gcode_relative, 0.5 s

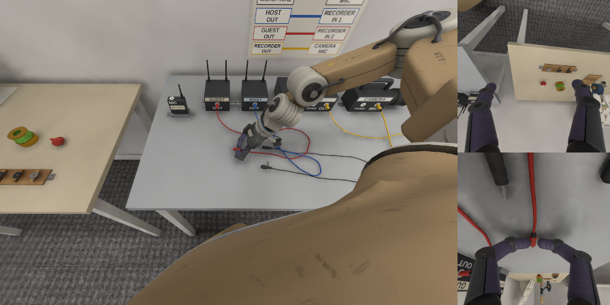R 365 -230 5, 31 36 -88, -76 65 0, 10, tips 0 -13 130, 0 13 130. L 410 421 199, 47 -17 -87, 35 94 0, 126, tips 0 75 146, 0 -74 147. Base. Head -29 57. Camera 80 -33 525, 47 -27 -84, -49 -87 0

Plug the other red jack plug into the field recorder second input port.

T1 G91 G1 X0.1 Y0.1 Z-7.6 A-0.1 B0.1 C0.1 S0.0
T1 M100 (thumb) 0.0 7.5 -5.5
T1 M100 (index) 0.0 -14.2 -8.6
T2 G91 G1 X-0.7 Y0.2 Z0.2
